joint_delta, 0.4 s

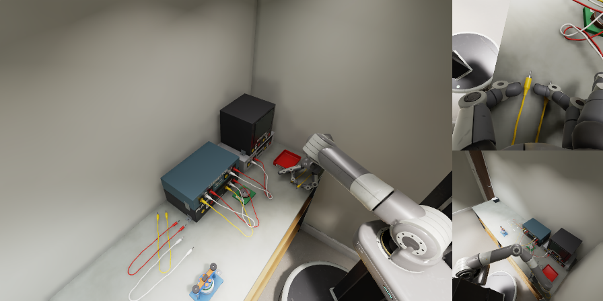R joints 67 84 -54 79 -60 -120 123, 103 -517 10, 55 36 -76, 68 -71 16, 20, tips 0 -22 157, 30 125 157, 0 20 160, -30 124 157. Torso joints 822. Base. Camera 671 211 1017, -15 -73 -67, -98 20 -1

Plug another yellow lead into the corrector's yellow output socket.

R499501500501502502497491t500504501i500500500m500495500r500499500
